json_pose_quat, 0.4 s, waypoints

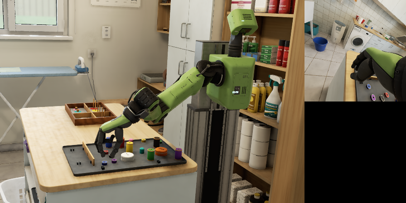R 457 -695 98, 7 -12 -99, -29 -95 9, 15, tips 15 32 124, 24 62 126, 6 62 126, -10 40 66. Base. Camera 1621 -945 574, -92 32 -24, 31 95 5
{"arm": {"position": [0.457, -0.695, 0.098], "rotation": [0.054, 0.987, -0.146, 0.046], "gripper": 0.015, "thumb": [0.015, 0.032, 0.124], "index": [0.024, 0.062, 0.126], "middle": [0.006, 0.062, 0.126], "ring": [-0.010, 0.040, 0.066]}, "base": [0.000, 0.000, 0.000]}

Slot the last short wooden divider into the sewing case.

{"arm": {"position": [0.458, -0.695, 0.098], "rotation": [0.054, 0.987, -0.146, 0.045], "thumb": [0.015, 0.032, 0.125]}, "base": [-0.103, 0.002, -0.025]}
